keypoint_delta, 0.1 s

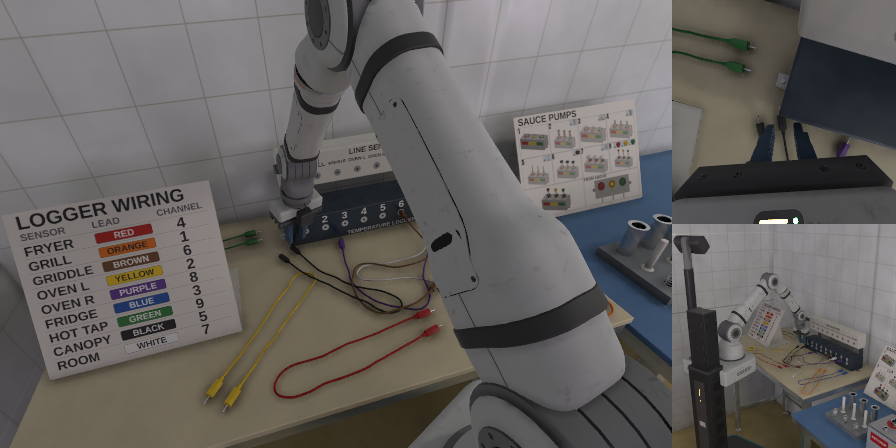R -125 513 673, -15 97 20, 80 1 60, 27. Base. Camera 568, -3 58 81, 100 5 0

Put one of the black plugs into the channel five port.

R500504499499499501499499502 B500500500
